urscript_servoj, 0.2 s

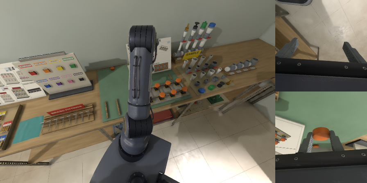R joints 55 22 -25 108 69 38 -124, 277 -594 101, 55 -9 -83, 17 99 0, 40. L joints 14 -5 -4 113 -21 66 -11, 315 363 263, 0 0 -100, 0 100 0, 110. Torso joints 522. Base. Head -66 54. Camera 1 -67 745, 24 -53 -81, -91 -41 0
servoj([0.9575, 0.3900, -0.4381, 1.8848, 1.2046, 0.6679, -2.1710]) # right
rq_move(162) # right
servoj([0.2507, -0.0794, -0.0703, 1.9738, -0.3686, 1.1601, -0.1869]) # left
rq_move(0) # left
set_torso([0.522])
set_base([0.000, 0.000, 0.0000])
set_head([-1.1477, 0.9502])

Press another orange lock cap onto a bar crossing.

servoj([1.0746, 0.3545, -0.4660, 1.9602, 1.2139, 0.7491, -2.3151]) # right
rq_move(185) # right
set_base([0.000, 0.000, 0.0004])
